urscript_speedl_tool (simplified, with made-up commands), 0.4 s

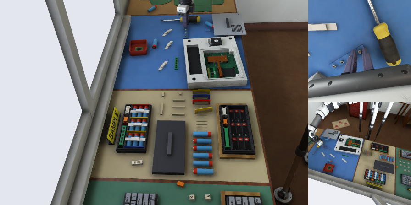R 98 893 1511, 1 100 0, 42 0 91, 14. Base. Camera 1679, -5 69 72, 100 8 0

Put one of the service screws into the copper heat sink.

speedl(in_tool([0.001, 0.000, 0.013, 0.00, 0.00, 0.00]), a=5)
rq_move(221)
set_base([0.000, 0.000, 0.000])
